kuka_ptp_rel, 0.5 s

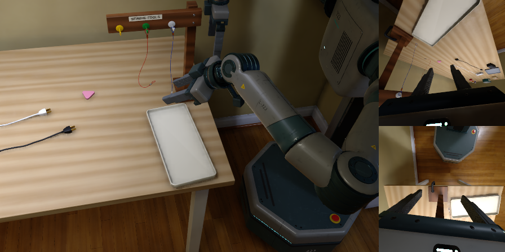R joints 113 30 -99 114 -71 84 -99, 513 -99 227, 0 0 -100, 0 100 0, 128. L joints 95 55 -83 118 76 -57 43, 666 174 265, 57 -45 -69, 49 86 -16, 56. Torso joints 626. Camera 713 943 987, -9 -66 -75, -100 7 5

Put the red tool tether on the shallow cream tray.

R: PTP_REL {A1 0.27, A2 -0.02, A3 0.18, A4 -0.17, A5 0.34, A6 0.25, A7 -0.11}
L: PTP_REL {A1 -7.32, A2 -5.94, A3 2.67, A4 -1.32, A5 -17.45, A6 15.46, A7 1.60}
L: GRIP(39.0)
SET_torso({t1 -3.4})
